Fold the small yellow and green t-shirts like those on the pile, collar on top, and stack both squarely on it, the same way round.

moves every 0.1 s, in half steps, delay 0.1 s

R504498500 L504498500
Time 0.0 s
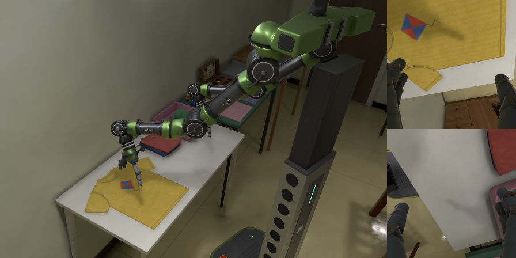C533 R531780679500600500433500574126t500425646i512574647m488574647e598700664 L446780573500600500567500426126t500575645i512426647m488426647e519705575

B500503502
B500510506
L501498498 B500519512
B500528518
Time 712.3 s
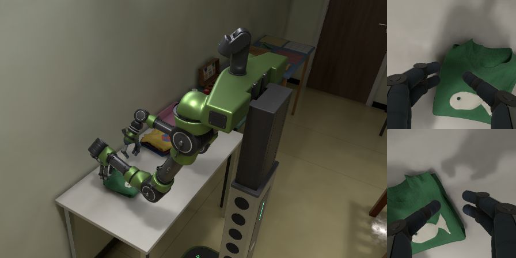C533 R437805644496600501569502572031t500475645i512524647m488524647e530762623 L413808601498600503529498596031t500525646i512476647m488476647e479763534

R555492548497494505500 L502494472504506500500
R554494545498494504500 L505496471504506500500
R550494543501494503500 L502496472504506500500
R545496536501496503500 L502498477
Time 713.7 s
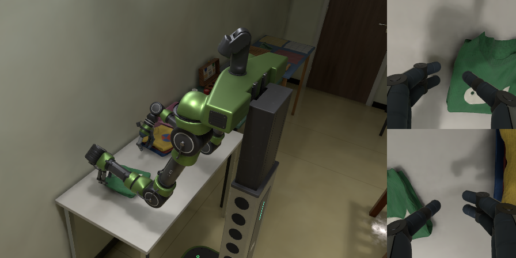C533 R453803659491600499564506576031t500475645i512524647m488524647e540765625 L413807593499600508535493593032t500525646i512476647m488476647e482765529

R480500477496490500500 L504500502504504497500
R472502469494488499500t500499500 L504502502504504495500
R465506462492486498500 L505504504504504495500
R461510455489484499500 L506508505505504494500
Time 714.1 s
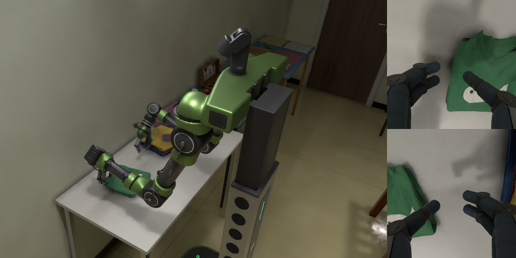C533 R449804655492600496560508580033t500474645i512525647m488525647e538764626 L413807593501599510536490593033t500526646i512475647m488475647e481765529

R458514452491484500500 L509512509505504494500
R458518452491486500500 L509514509505504494500
R462522449493488501500 L510516511504504495500
R466526451495490502500 L512520512504504497500
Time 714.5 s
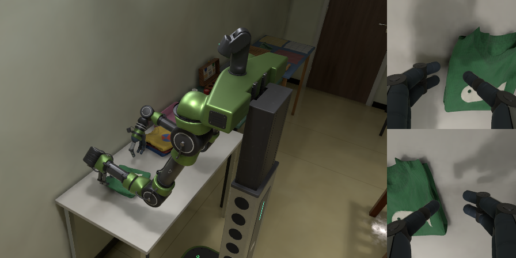C533 R442807647493599490553512584034t500474645i512525647m488525647e532762627 L414809595505599513538486591033t500526646i512475647m488475647e480764529

R470532451 L511524514
R473536454497498501500 L513528515
R477538460 L511530514
R482538467 L511530514
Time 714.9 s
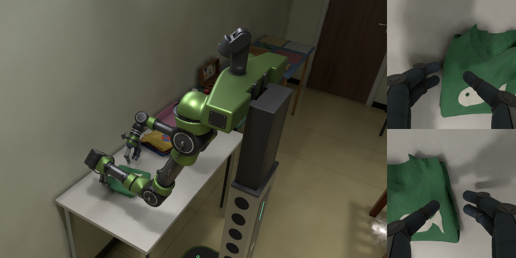C533 R437812639493599487550514585034t500474645i512525647m488525647e529761625 L416814597506599514539485591033t500526646i512475647m488475647e481764530

R489534477 L508526511
R494526484 L507520508
R498516490
hold
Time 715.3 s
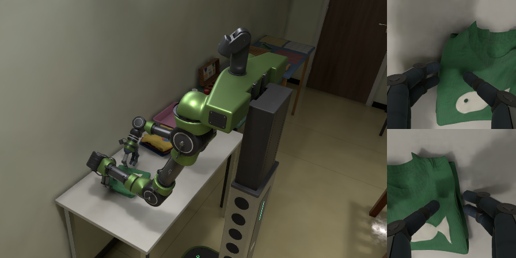C533 R434818635493599487550515585034t500474645i512525647m488525647e527761624 L417818599506599514539485591033t500526646i512475647m488475647e481764530

hold
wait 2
R501502498 L502502501
R501506498 L502506501500498500500
R501512498 L502512501500496500500
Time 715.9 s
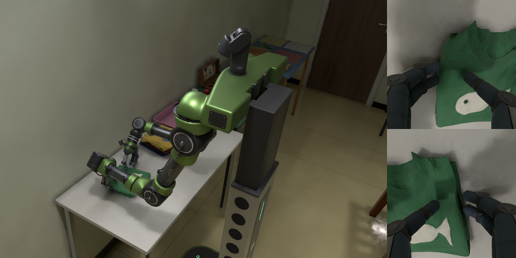C533 R434819635493599487550515585034t500474645i512525647m488525647e527761624 L417818599506599514539485591033t500526646i512475647m488475647e481764530

R502516501 L501518498500494500500
R502518501 L501520498500494500500
R502520501 L501520498500494500500
R503518499 L503518499
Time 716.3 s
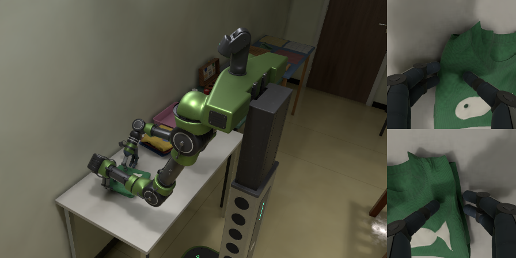C533 R434821635493599487550515585034t500474645i512525647m488525647e527760624 L417821599506599514537485592033t500526646i512475647m488475647e482764530

R503512499 L503514499500496500500
R503506499
hold
hold
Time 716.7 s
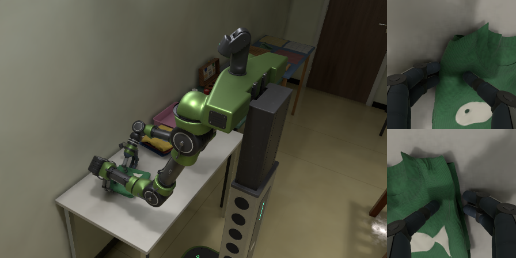C533 R434824635493599487550515585034t500474645i512525647m488525647e527760624 L417824599506599514535485593033t500526646i512475647m488475647e482765530

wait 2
Lt500501500
R501500498 L502500501
R501502498 L502502501
R501506498
R501506498
R501506498 L503502499
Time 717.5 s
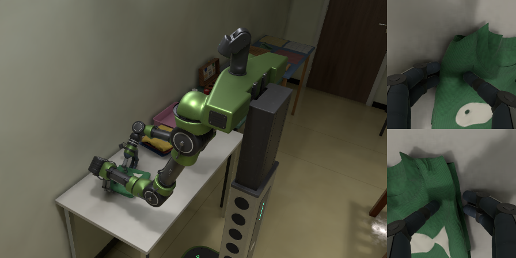C533 R434825635493599487550515585034t500474645i512525647m488525647e527760624 L417824599506599514534485593034t500526646i512475647m488475647e482765530

hold
R501506498
R501506498500498500500 L500502500
hold
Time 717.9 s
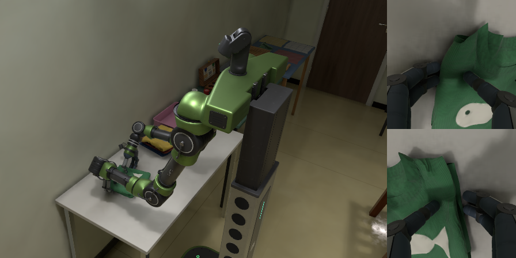C533 R434825635493599487550515585033t500474645i512525646m488525646e526760624 L418825599505599514534485593034t500526646i512475647m488475647e482765530

L500500500
Rm500501500
hold
R503504499
Rm500501501
Ri500501501 L502502501t500499500
L502504501
Rt500500501m500502501
hold
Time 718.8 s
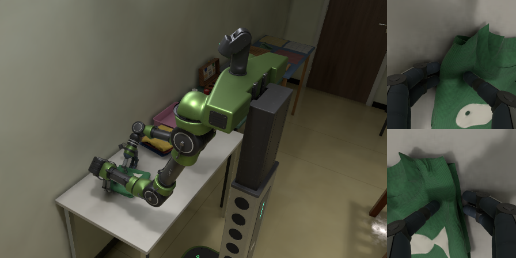C533 R434825635493599487549515586033t500474645i512525647m488524647e526760624 L417825600505599514534485593033t500526646i512475646m488475646e482764530

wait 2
Rt500499500
Lt500500499i500499500
Ri500502501
Lt500501500
hold
Rm500503500
Rt500506500i500495500m500495500 Lt500496500i500504500m500504500
L503504499
Rt500506500i500495500 Li500504500m500504500
Rt500506500i500495500m500495500 Lt500496500i500504500m500504500
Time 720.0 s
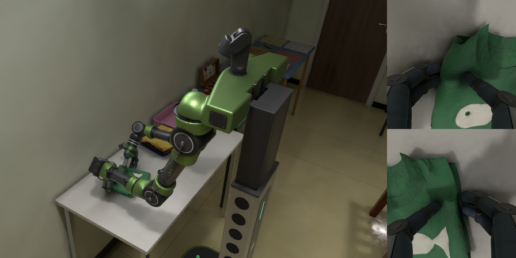C533 R434825635493599487549515586027t500477646i512522647m488522647e526760624 L417825600505599514534485593029t500524645i512478646m488478646e482764530

R503504499t500506499i500495500m500495500 L501504498i500504500m500504500
Rt500501499i500495500m500495500 Lt500496500i500504500m500504500
Ri500495500m500495500 L501504498t500501500i500504500m500504500
R502506501i500495500m500494500 Li500504500m500504500
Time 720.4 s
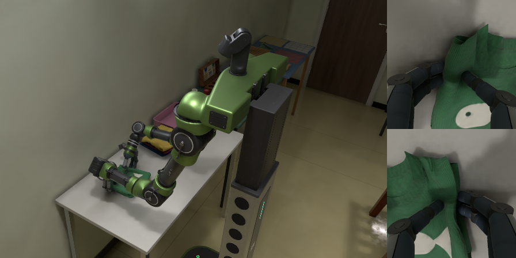C533 R434825634492599487549515586019t500480646i512517647m488517647e526760624 L417825600505599514534485593024t500523645i512482646m488482646e482764530

Ri500494500m500494500 Li500504500m500505500
Rt500500501i500494500m500494500 Li500504500m500505500
Ri500494499m500494499 L503506499i500504500m500505500
Ri500494499m500494499 Li500504500m500505500
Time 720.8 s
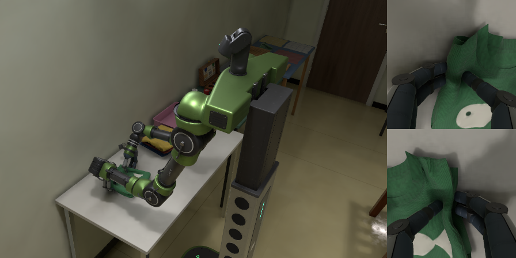C533 R434825635492599487549515586015t500479645i512511647m488511647e526760624 L417825600505599514534485593021t500524645i512487646m488486647e482764530

Ri500494500m500494500 L503504499i500504500m500505500
R503506499i500495500m500495500 Li500505500m500506500
Ri500495500m500494500 Li500505500m500506499
Rt500504499i500497499m500497499 Li500505500m500507499
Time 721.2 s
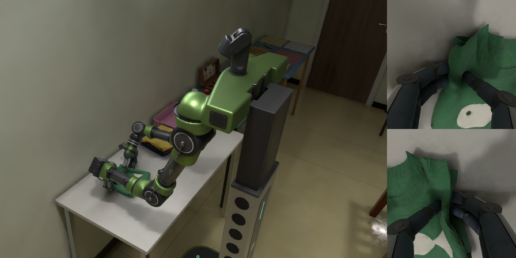C533 R434825635492599487549515586009t500479646i512505647m488506647e526760624 L417825600505599515534484593017t500525645i512491647m488490647e482764530

Rt500514495i500491495m500491495 Li500505500m500506499
R503504499t500522491i500485492m500484492 Lt500500501i500506500m500506500
Rt500524489i500483491m500483491 Lt500498500i500502499m500503499
L502506501t500488496i500509495m500509495
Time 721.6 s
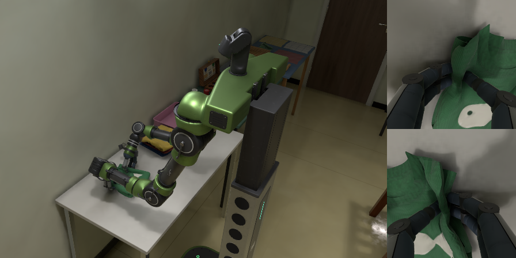C533 R434825634492599487549515586003t500482645i512502646m488502646e526760624 L417825599505599515534484593013t500525645i512496647m488495647e482764530

R504506500i500485492 Lt500479492i500515492m500516491
L503504499t500476490i500517491m500518490
Lt500479492i500514493m500515492
hold
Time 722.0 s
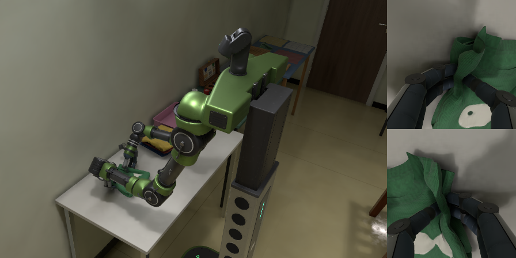C533 R434825634492599487549515586002t500482644i512501645m488502646e526760624 L417826600505599515534484593003t500521643i512501645m488500645e481764530

hold
hold
L503506499
R502506501
L501504498
hold
hold
hold
L503506499
hold
hold
L502504496
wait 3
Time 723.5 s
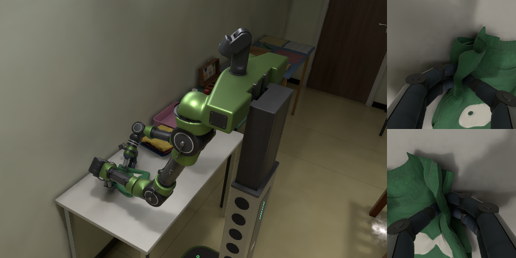C533 R434825634492599487549515586002t500482644i512501645m488502646e526760624 L417826600505599515534484593003t500521644i512501645m488500645e482764530

R504504500
hold
hold
L503504499
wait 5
R502502501 L501502498
R503500499502502501500 L501498498
R503494499 L501494498499500502500
R503488499503502504500 L503488499501500503500
R503482499 L503482499
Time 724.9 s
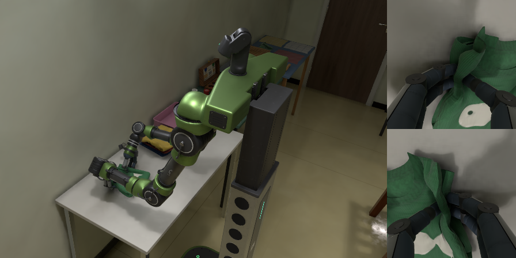C533 R434825634492599487550515585002t500482644i512501645m488502646e527760624 L417825600505599514534485593003t500521644i512501645m488500645e482764530

R503478499505502504500 L502476501501500503500
R503476499505502504500 L500474500500500504500
R501476498504502506500 L500474500502500505500
R500474500 L500474500
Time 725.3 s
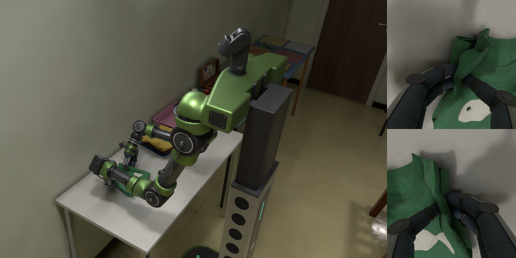C533 R434822634490599489550515585002t500482644i512501645m488502646e529762623 L417822600504599515535485593003t500520644i512501645m488500645e483765530

R500476500503502504500 L502476501503500504500
R500478500503502504500 L502476501
R501480498503502504500 L502480501501500503500
R501484498503500504500 L502482501501500503500
